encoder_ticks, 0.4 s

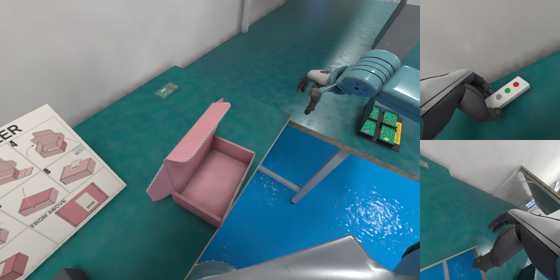R joints 32 75 -25 116 41 -65 53, 517 -429 173, 17 -5 -98, 95 -26 18, 76, tips 15 1 124, 21 92 126, 4 92 125. L joints 55 84 -88 58 112 -13 19, 414 726 17, 20 -14 -97, -66 -75 -3, 33, tips 15 -22 124, 21 -71 125, 4 -70 125. Torso joints 298. Base. Head -14 52. Camera 145 -19 547, 60 -15 -78, -25 -97 0
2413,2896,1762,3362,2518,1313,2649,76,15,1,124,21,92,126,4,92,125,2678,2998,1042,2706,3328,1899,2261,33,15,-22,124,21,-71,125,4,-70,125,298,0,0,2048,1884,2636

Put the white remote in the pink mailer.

2413,2897,1763,3362,2518,1314,2650,76,15,2,124,21,93,125,4,92,125,2711,3037,1053,2758,3280,1863,2285,18,16,-40,120,20,-59,123,4,-63,123,298,0,0,2048,1885,2635
